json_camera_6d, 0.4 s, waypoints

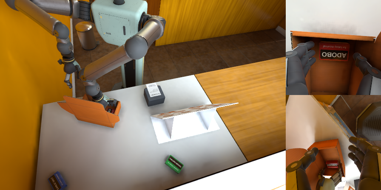R -423 -84 966, -6 73 68, 38 -61 69, 75, tips 0 -47 145, 23 46 147, 0 46 147, -23 46 147. L -217 106 977, 20 60 78, -22 80 -56, 95, tips 0 60 145, 23 -54 147, 0 -53 147, -23 -53 147. Base. Camera 1713, 4 -57 -82
{"right": {"position": [-0.423, -0.084, 0.966], "rotation": [-0.923, -0.298, 0.244, 0.381, -0.614, 0.691], "gripper": 0.075, "thumb": [0.000, -0.047, 0.145], "index": [0.023, 0.046, 0.147], "middle": [0.000, 0.046, 0.147], "ring": [-0.023, 0.046, 0.147]}, "left": {"position": [-0.217, 0.106, 0.977], "rotation": [0.955, 0.063, -0.290, -0.223, 0.798, -0.560], "gripper": 0.095, "thumb": [0.000, 0.060, 0.145], "index": [0.023, -0.054, 0.147], "middle": [0.000, -0.053, 0.147], "ring": [-0.023, -0.053, 0.147]}, "base": [0.000, 0.000, 0.000]}

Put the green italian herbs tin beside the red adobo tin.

{"right": {"position": [-0.423, -0.085, 0.966], "rotation": [-0.923, -0.298, 0.243, 0.381, -0.613, 0.692], "gripper": 0.076, "thumb": [0.000, -0.048, 0.145], "index": [0.023, 0.046, 0.147], "middle": [0.000, 0.046, 0.147], "ring": [-0.023, 0.046, 0.147]}, "left": {"position": [-0.206, 0.044, 0.923], "rotation": [0.955, 0.064, -0.291, -0.223, 0.799, -0.559], "gripper": 0.100, "thumb": [0.000, 0.059, 0.145], "index": [0.023, -0.058, 0.147], "middle": [0.000, -0.058, 0.147], "ring": [-0.023, -0.057, 0.147]}, "base": [0.000, 0.000, 0.000]}
